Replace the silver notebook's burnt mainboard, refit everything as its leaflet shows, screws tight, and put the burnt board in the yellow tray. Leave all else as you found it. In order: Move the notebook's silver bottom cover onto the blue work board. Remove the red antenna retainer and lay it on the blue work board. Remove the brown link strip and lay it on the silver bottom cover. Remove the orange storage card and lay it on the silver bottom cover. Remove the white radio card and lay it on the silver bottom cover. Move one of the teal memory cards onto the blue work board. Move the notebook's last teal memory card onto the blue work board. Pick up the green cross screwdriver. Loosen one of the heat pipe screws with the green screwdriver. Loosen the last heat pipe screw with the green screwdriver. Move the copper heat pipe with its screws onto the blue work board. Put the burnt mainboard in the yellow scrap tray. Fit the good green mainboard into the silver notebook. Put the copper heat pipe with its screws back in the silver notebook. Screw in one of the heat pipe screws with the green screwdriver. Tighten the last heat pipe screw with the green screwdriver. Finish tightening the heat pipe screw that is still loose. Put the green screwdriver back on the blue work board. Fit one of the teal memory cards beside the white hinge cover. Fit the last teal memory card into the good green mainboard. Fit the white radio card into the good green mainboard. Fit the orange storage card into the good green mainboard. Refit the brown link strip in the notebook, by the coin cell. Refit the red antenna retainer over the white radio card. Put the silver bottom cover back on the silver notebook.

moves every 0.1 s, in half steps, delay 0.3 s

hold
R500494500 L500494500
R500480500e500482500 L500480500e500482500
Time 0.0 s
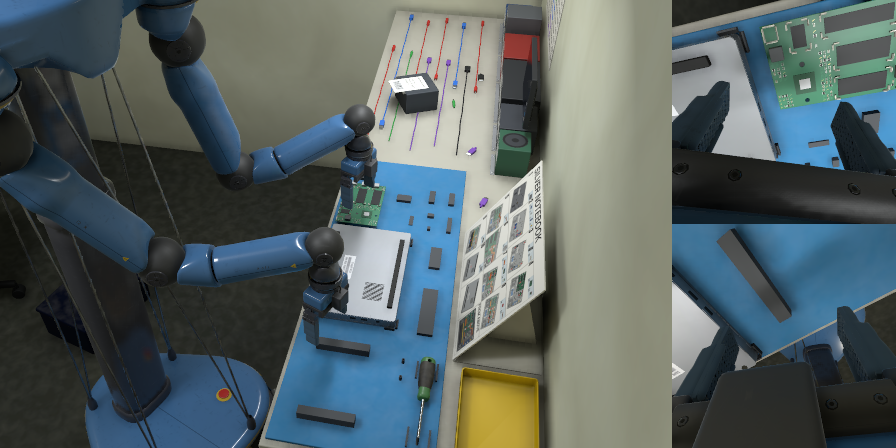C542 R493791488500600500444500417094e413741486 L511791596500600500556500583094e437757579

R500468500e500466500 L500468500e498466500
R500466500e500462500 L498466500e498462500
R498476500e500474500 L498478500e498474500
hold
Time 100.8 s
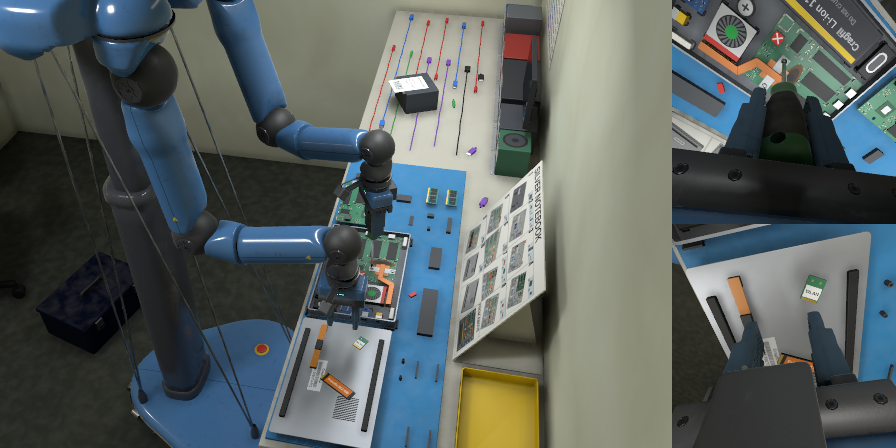C542 R501792490500600500598500480044e425745512 L519777549500600500460500592034e461739599

L497504503500376500491
L497502501500376500500
L497502501500378500500
L497504501500384500500
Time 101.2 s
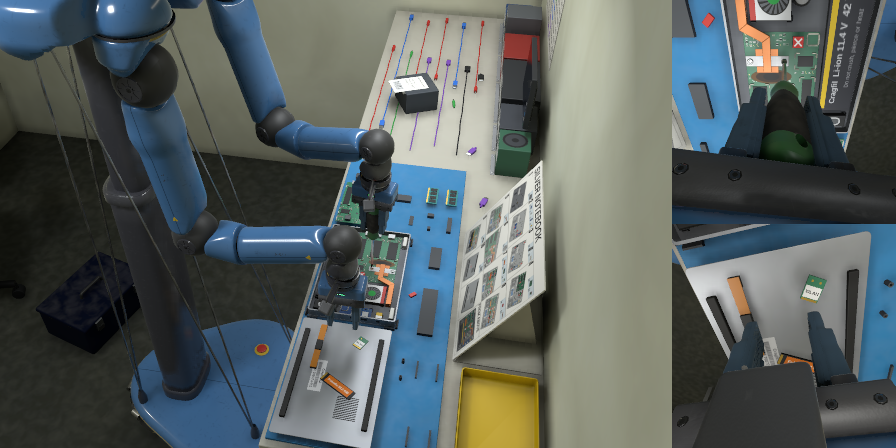C542 R501792490500600500598500480044e425745512 L519777549500600500403500526033e461739599

L498502499500428500500
L497502501502472501500
hold
L499502502
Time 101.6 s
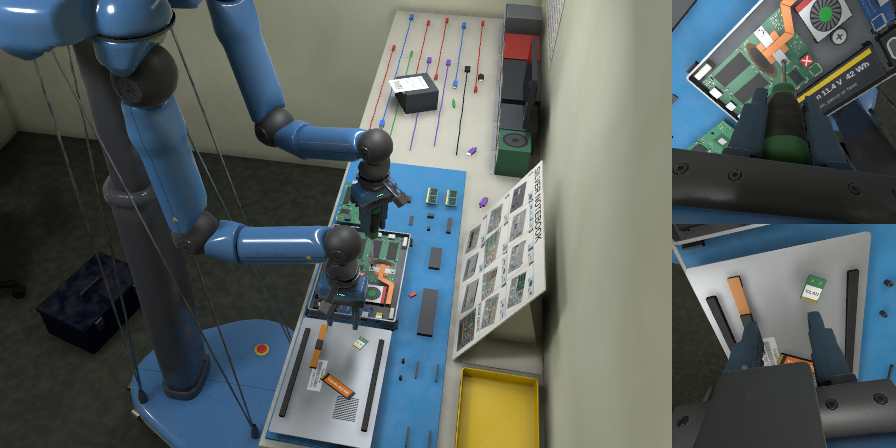C542 R501792490500600500598500480044e425745512 L519777549500600499416500446030e460740600

L499502502502490501490
L499496502
L499490502
L499486502
L501482503502500501500
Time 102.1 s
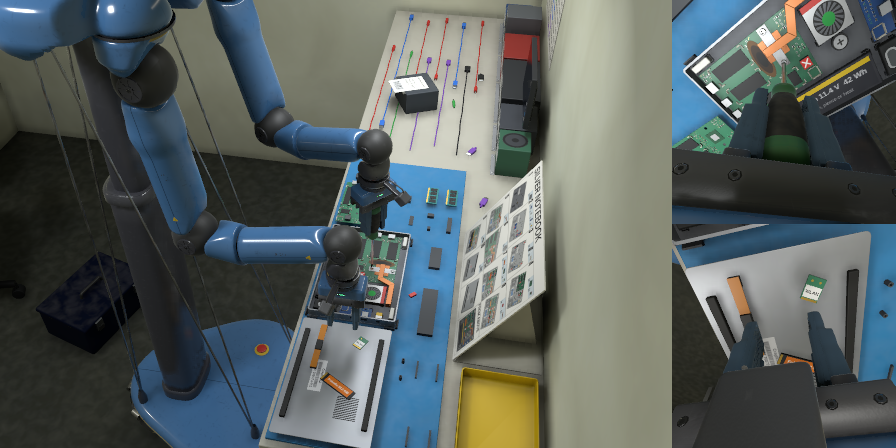C542 R501792490500600500598500480044e425745512 L519777549501600500417500445030e460740600

L505482502502540501500
L509492500500590500500
L512500497500614500500
L517500497500618500500
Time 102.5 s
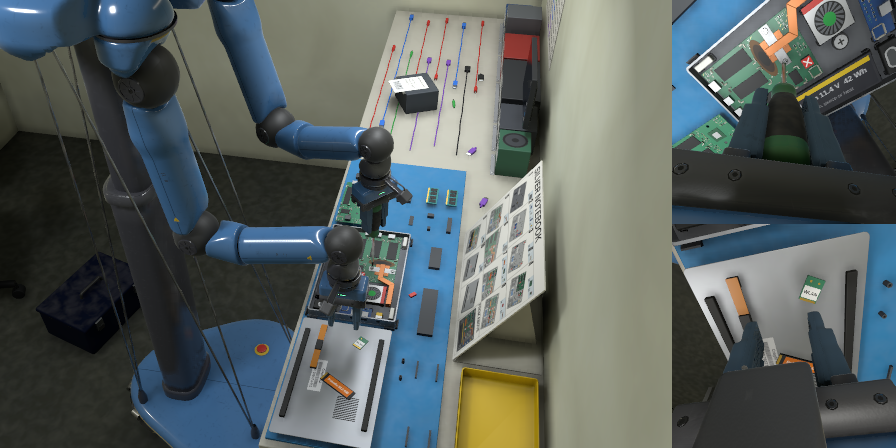C542 R502792490500600500598500480044e425745512 L519775549500600500415500448030e461740599

L518500495500616500500
L515502496500616500500
L513500495500616500500
L512498497500616500500
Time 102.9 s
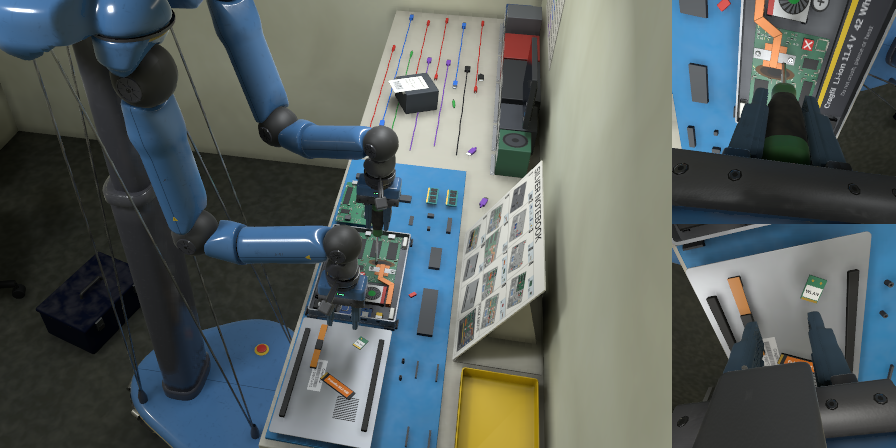C542 R501792490500600500598500480044e425745512 L522775549500600500404500529030e463739598

L512498497500618500500
L513500495500618500500
L514500493500616500500
L511498494500616500500
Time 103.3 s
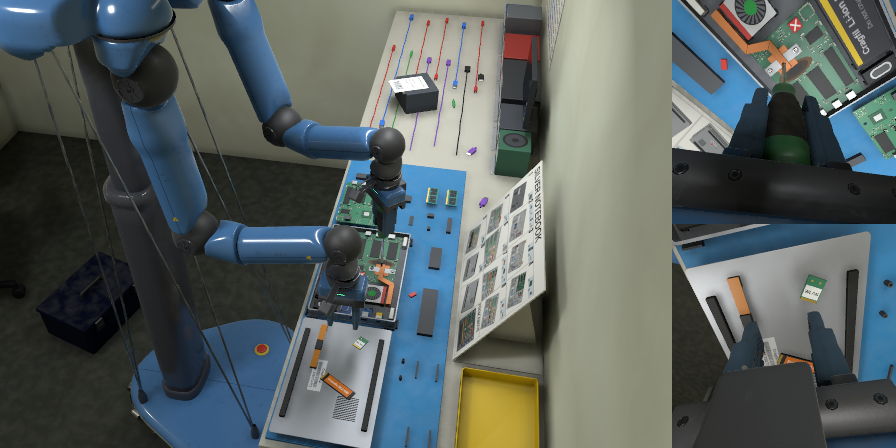C542 R501792490500600500598500480044e425745512 L525775548500600500462500592030e465737597

L511498496500618500500
L511498496500618500500
L509498495500616500500
L508500497500616500500
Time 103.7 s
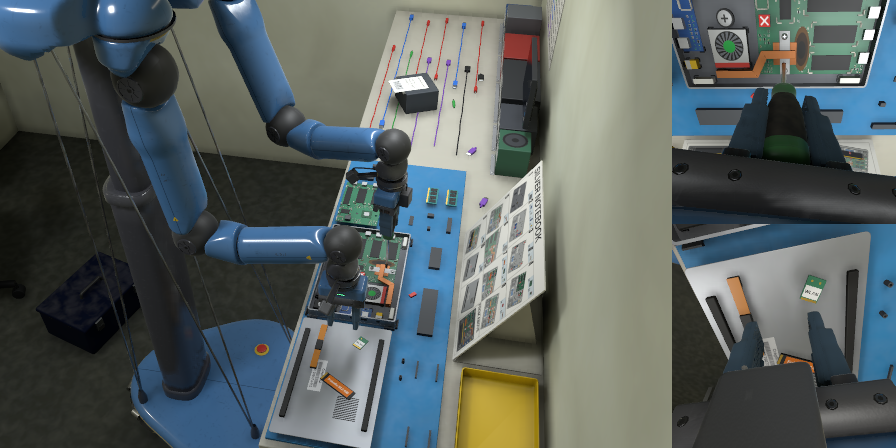C542 R502792490500600500598500480044e425745512 L528775546500600500548500588030e468736595

L510500498501618498500
L510500498501618498500
L504500500500618500500
L501502503500618500500
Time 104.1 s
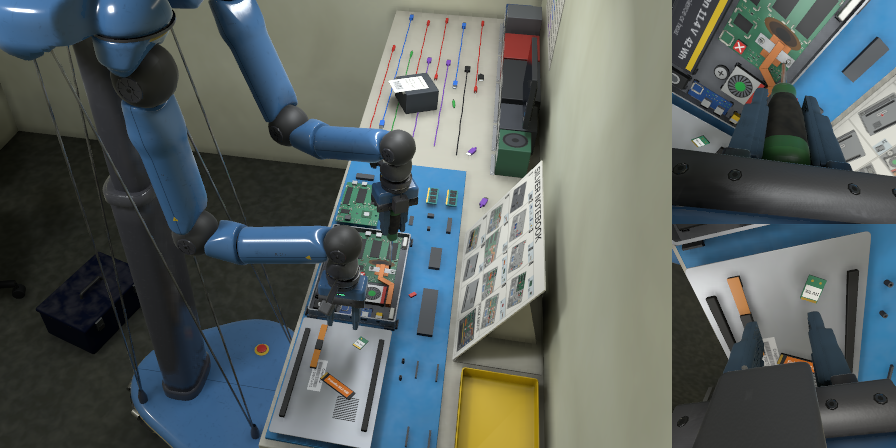C542 R501792490500600500598500480044e425745512 L530775545500600500598500518030e469735594

L499502502500616500500
L497504503500616500500
L497504503500616500500
L499504502500608500500
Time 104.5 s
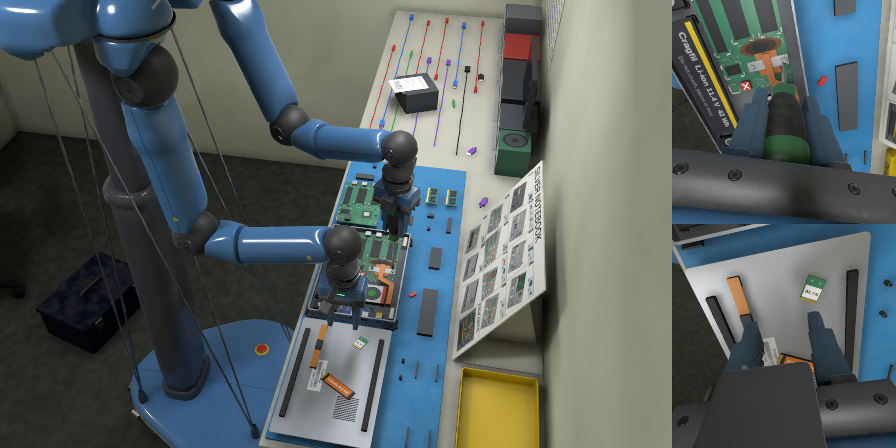C542 R501792490500600500598500480044e425745512 L531776545500600500576500435030e470735594

L499502502500568500500
L499500502500524500500
L500498500
L500498500500500500500
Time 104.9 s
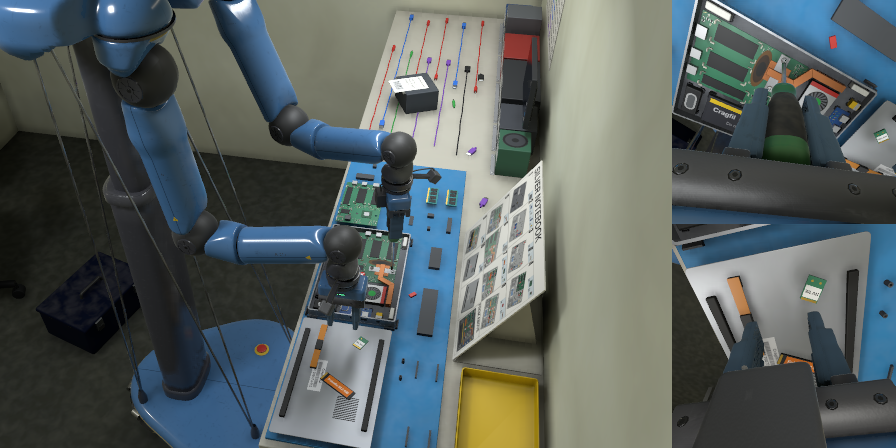C542 R501792490500600500598500480044e425745512 L531777546500600500505500400030e470735594

hold
L500504500
L500508500500492500500
L498506499500450500500
L498504499499406502500
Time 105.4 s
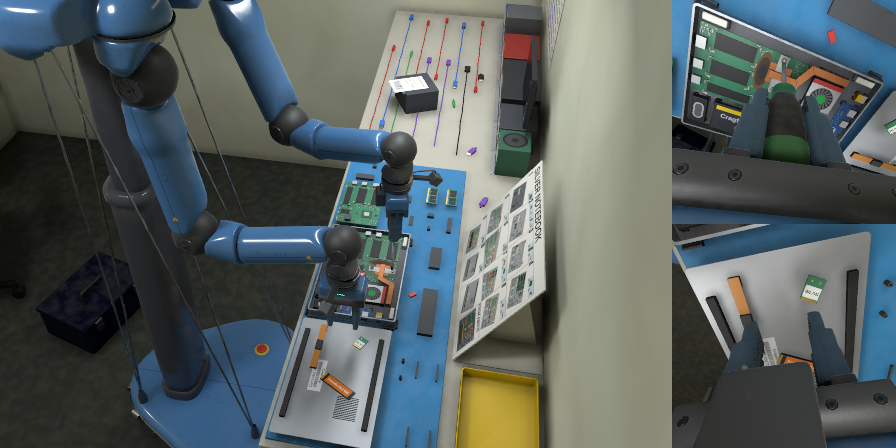C542 R501792490500600500598500480044e425745512 L531777546500600500500500400030e470735594

L499504497499386502500
L499504497499382502500
L499504497499380502500
L501504498497380501500
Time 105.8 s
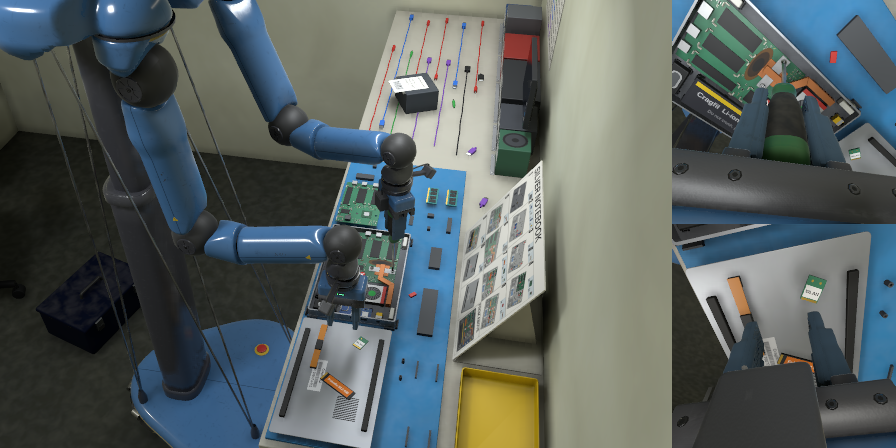C542 R501792490500600500598500480044e425745512 L531777546501600500546500411030e469735594

L502504496497380501500
L503502497497382501500
L503502499498382499500
L503502499498380499500
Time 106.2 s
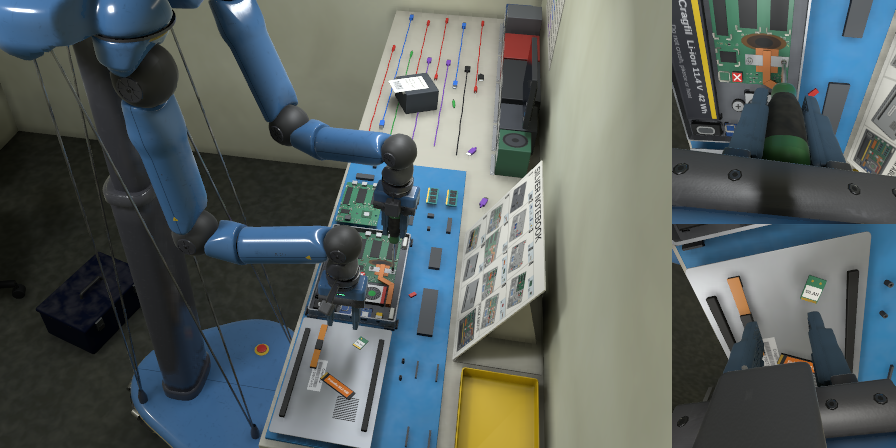C542 R501792490500600500598500480044e425745512 L532778546501600501598500481030e470735594

L503502499498380499500
L503502499498380499500
L504502502498382499500
L504502502498380499500
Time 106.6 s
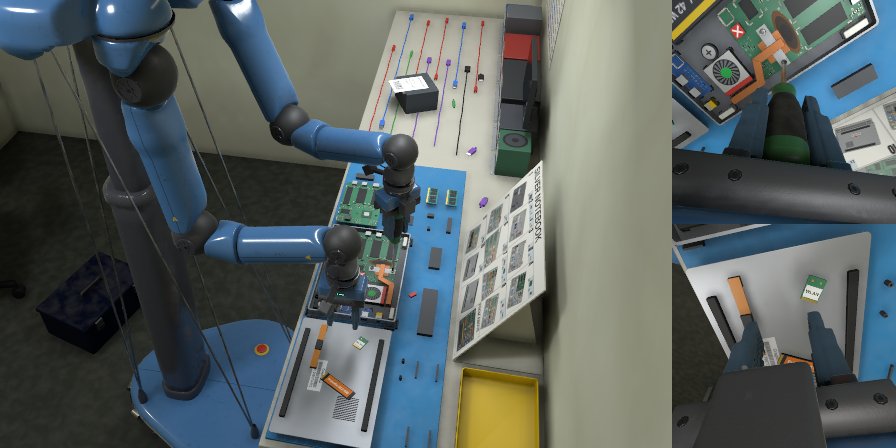C542 R501792490500600500598500480044e425745512 L532778546500600501576499565030e470735594

L502502501498380499500
L502502501501380498500
L501502503501380498500
L501502503501382498500
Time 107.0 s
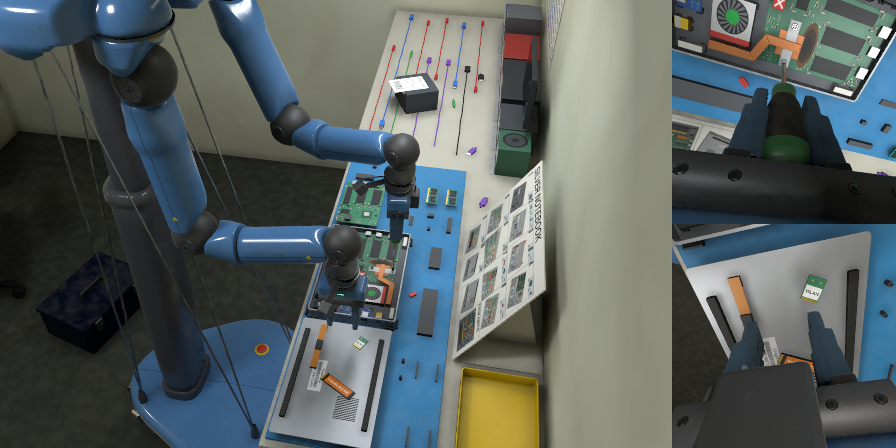C542 R501792490500600500598500480044e425745512 L532778546499600500497500600030e471734594

L499502502501382498500
L498502504501380498500
L498502504501380498500
L497502501500382500500
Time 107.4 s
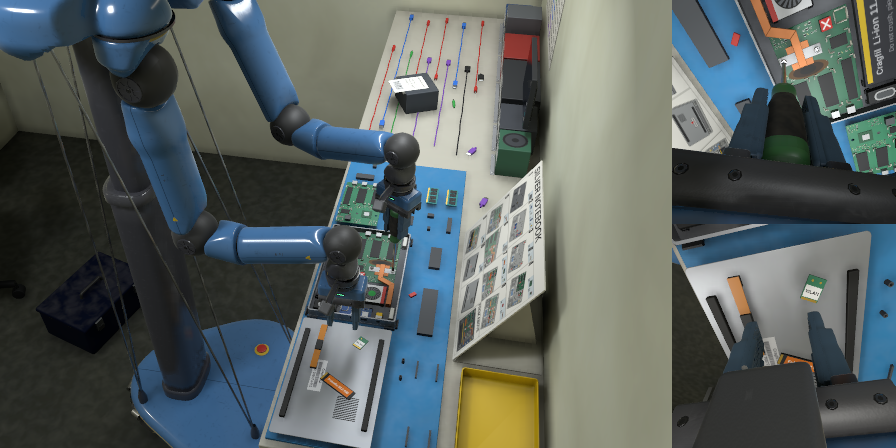C542 R501792490500600500598500480044e425745512 L532778546499600500414499551030e470735594

L497502501502380501500
L497502501502388501500
L497502501502432501500
L497502501502476501500
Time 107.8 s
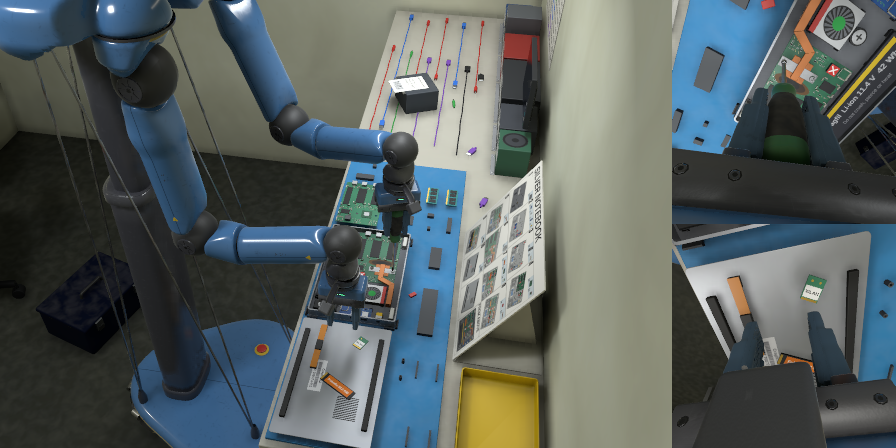C542 R501792490500600500598500480044e425745512 L532778546500600499403500474030e470735595

hold
hold
L499498502
L500492500502508501500
